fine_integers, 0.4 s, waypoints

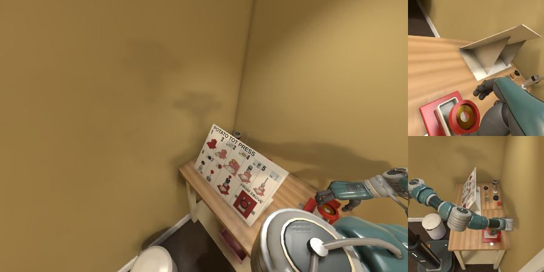R -49 -624 123, -1 2 -100, 88 48 1, 73, tips 15 3 125, 24 91 125, 7 91 125, -10 41 64, -22 39 58. Base. Camera 110 -65 711, 57 -52 -64, -68 -73 0
-4866,-62439,12265,-15924,-26881,-268,7298,1509,294,12470,2382,9056,12537,656,9130,12535,-961,4078,6407,-2162,3904,5836,0,0,0

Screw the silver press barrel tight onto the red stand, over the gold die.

-4746,-62328,12418,-15926,-26882,-285,7473,1500,173,12462,2378,9134,12530,652,9201,12530,-958,4046,6578,-2064,3912,5982,7,9,1
